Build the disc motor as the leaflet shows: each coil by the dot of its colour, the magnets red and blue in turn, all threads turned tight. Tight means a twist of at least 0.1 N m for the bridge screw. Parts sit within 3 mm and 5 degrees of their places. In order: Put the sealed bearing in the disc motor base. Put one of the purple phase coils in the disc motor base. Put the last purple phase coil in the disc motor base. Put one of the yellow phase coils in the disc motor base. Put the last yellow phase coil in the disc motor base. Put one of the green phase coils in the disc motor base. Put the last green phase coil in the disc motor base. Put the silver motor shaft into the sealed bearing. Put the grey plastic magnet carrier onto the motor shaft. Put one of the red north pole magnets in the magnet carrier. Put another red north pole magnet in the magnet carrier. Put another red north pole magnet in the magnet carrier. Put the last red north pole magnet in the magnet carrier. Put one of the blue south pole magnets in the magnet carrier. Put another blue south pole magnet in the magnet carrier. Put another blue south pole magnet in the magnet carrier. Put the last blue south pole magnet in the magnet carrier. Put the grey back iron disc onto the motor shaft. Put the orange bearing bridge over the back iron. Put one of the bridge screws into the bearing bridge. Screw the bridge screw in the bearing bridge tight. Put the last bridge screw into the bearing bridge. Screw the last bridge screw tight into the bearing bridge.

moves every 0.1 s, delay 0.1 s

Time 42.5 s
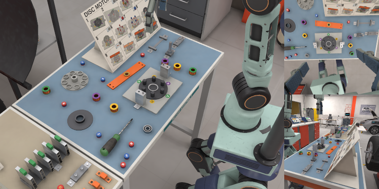C548 R512675499500600500535500594138e580613444

hold
R500497500
R500491500e500491500
R500483500e500482500
R500477500e500478500
R500475500e499479500
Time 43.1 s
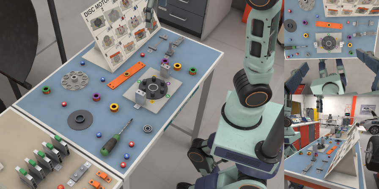C548 R512669499500600500535500594138e580609444

R500476500e499479500
R500479500e500480500
R500482500e500480500
R500488500e501481500
R500496500
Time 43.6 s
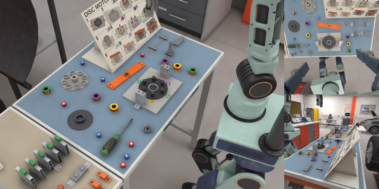C548 R512657499500600500535500594138e580598444

hold
hold
hold
hold
R495504494500500500460
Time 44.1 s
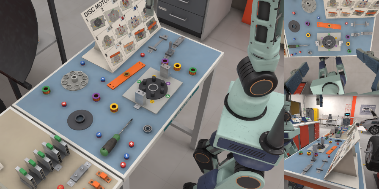C548 R512657499500600500535500594138e580595444

R490510487500500500460
R483520482500500500460
R477530480500500500460
R474539479500500500460
R474545477500500500460
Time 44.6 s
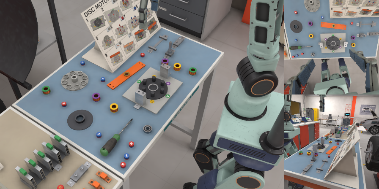C548 R504668491501600500535500594101e578596443

R477548475500500501460
R480548475500500501467
R484549474
R487551473
R491550472
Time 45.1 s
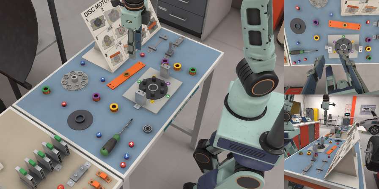C548 R493695478501600500535500594046e568598440

R494550470
R498549469e484506488
R502549468
R506547467
R511545466
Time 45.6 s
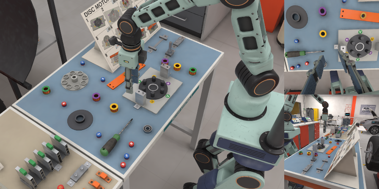C548 R492722461501600500535500594046e558601434

R517543464
R521538464
R524532468
R524524473
R519518482
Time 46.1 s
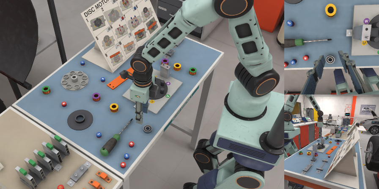C548 R502744442500600500535500594046e554604428

R513514489
R506507496
R502502499
hold
hold
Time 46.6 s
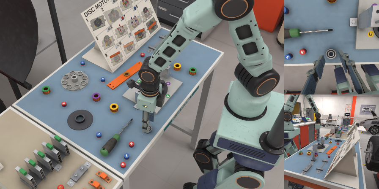C548 R507748438500600500535500594046e553605426

R499504500
R499508500
R499509500
R499509500
R499507500
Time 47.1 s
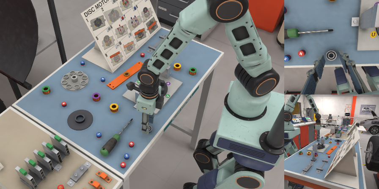C548 R507752438500600500535500594046e550606426

R500505500
hold
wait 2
R499500500500500500480
hold
hold
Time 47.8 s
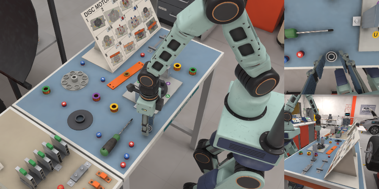C548 R506754438500600500535500594046e548607426

hold
hold
hold
hold
R500500500500500500490
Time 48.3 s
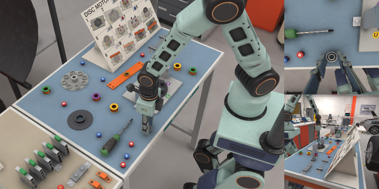C548 R506754438500600500535500594033e548607426

hold
hold
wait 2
R500492500
R500483500
R500475501
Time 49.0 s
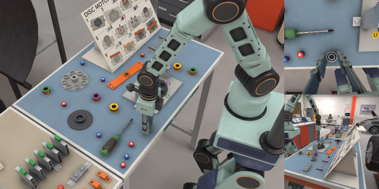C548 R506752438500600500535500594033e549607426

R501469505
R502467517500502500500
R503469530500505500500
R505476544500506499500
R506486554500507499500e504498512
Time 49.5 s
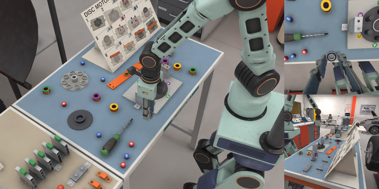C548 R507736445499600499538501592033e563600431

R506494558501507500500
R506499559501507500500
R507506559501507499500
R507512556501506499500
R505522546501505500500
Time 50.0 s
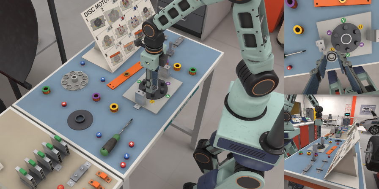C548 R511733477500600499550501586033e560601439

R503529534501504501500
R501529519
R501523506
R501512500501500500500
hold
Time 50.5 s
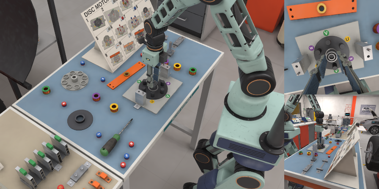C548 R513747492500600499555501583033e546608448

R500500499
hold
hold
R500502500
R500504499
R500506499
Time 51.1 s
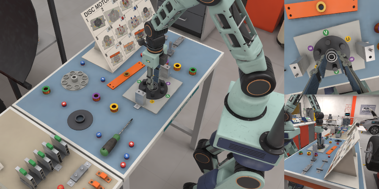C548 R513748492500600500555500583033e545609449

R500506500
R500505501
R500505500
hold
R500500500
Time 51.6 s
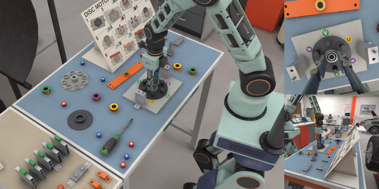C548 R513751492500600500555500583033e543610450

hold
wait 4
R500500500500500500512
hold
hold
hold
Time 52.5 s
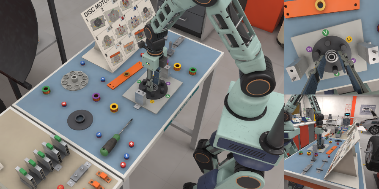C548 R513751492500600500555500583045e543610450

hold
R500493500
R500484500
R501473504500501500500
R504466511500503500500
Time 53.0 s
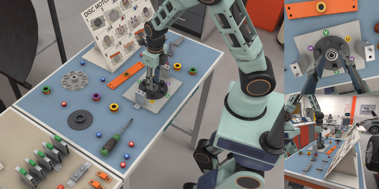C548 R513746492500600500555500583045e546608449

R509466525500506500500
R514472539500509500500
R517482549500510500500
R519492554500510499500
R519503554500511499500
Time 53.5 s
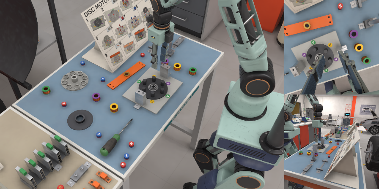C548 R519731511500600500566500575045e554604451

R518511552500510500500
R515520543501508500500e482519529
R510528530501506500500e482520524
R505528516e486516518
R502523506
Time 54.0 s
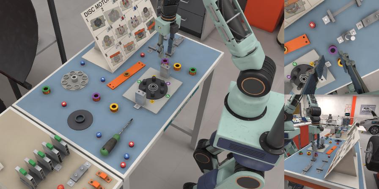C548 R527741533501600499577500564045e545614467

R500513501
R500505499
hold
hold
R500505500
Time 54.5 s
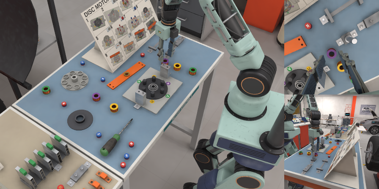C548 R528746534500600500577500564045e542617471

R500510500
R500511500
R500510500
R500508500
R500506500
